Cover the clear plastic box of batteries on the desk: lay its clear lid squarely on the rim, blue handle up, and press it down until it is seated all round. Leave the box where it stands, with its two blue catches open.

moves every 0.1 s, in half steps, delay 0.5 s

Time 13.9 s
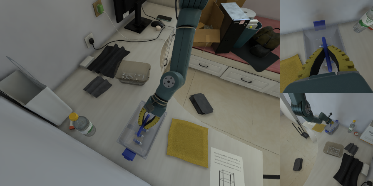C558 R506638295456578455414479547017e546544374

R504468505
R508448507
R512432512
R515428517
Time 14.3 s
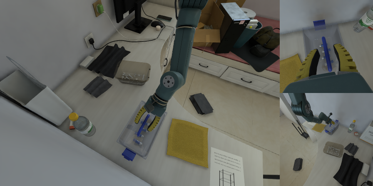C558 R506637295457578455414479547047e546544375

R515434517
R512448512
R509464509
R504482505
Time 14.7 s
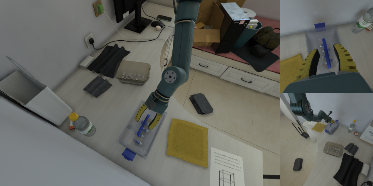C558 R507628296457578455414480547047e540537382

Re478516510
hold
hold
hold
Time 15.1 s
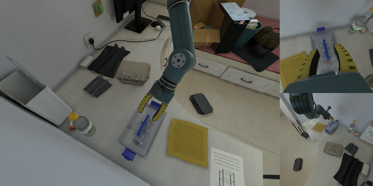C558 R510615300457578455414480547047e529530388

hold
hold
hold
hold
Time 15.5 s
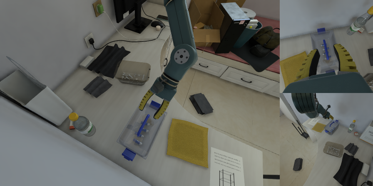C558 R511613300457578455414479547047e528529388

hold
hold
hold
hold
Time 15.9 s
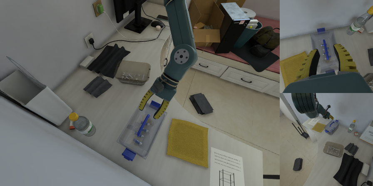C558 R511613300456578455414479547047e528529388

hold
hold
hold
hold
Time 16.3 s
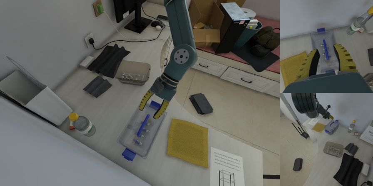C558 R511613300456578455414479547047e528529388

done
